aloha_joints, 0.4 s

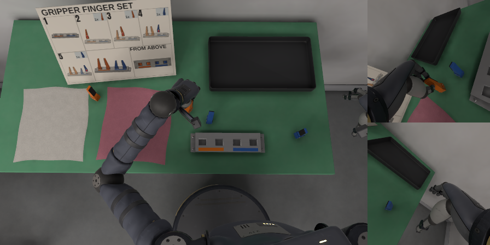R joints 74 85 -50 132 78 -83 46, 430 -330 200, 0 0 -100, 100 0 0, 96, tips 15 -12 123, 21 106 124, 4 106 125, -13 107 122, -28 104 102. L joints 48 39 -34 112 61 -87 8, 532 157 102, 0 -1 -100, -76 65 0, 3, tips 15 -33 124, 16 -60 125, 6 -44 73, -10 -40 64, -21 -39 58. Torso joints 594. Base. Camera 219 197 1040, 25 -2 -97, -6 -100 0
[0.845, 0.686, -0.588, 1.950, 1.070, -1.512, 0.132, 0.03, 0.015, -0.033, 0.124, 0.016, -0.060, 0.125, 0.006, -0.044, 0.073, -0.010, -0.040, 0.064, -0.021, -0.039, 0.058, 1.286, 1.478, -0.881, 2.295, 1.356, -1.445, 0.803, 1.00, 0.015, -0.012, 0.123, 0.021, 0.106, 0.124, 0.004, 0.106, 0.125, -0.013, 0.107, 0.122, -0.028, 0.104, 0.102, 0.594, 0.000, 0.000, 0.000]

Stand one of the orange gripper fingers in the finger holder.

[0.914, 0.674, -0.575, 1.944, 1.110, -1.572, 0.150, 0.00, 0.016, -0.044, 0.120, 0.018, -0.050, 0.122, 0.006, -0.044, 0.068, -0.010, -0.040, 0.060, -0.020, -0.040, 0.054, 1.287, 1.477, -0.881, 2.296, 1.355, -1.446, 0.804, 1.00, 0.015, -0.012, 0.123, 0.021, 0.106, 0.124, 0.004, 0.106, 0.125, -0.013, 0.107, 0.122, -0.028, 0.104, 0.102, 0.594, 0.000, 0.000, 0.000]
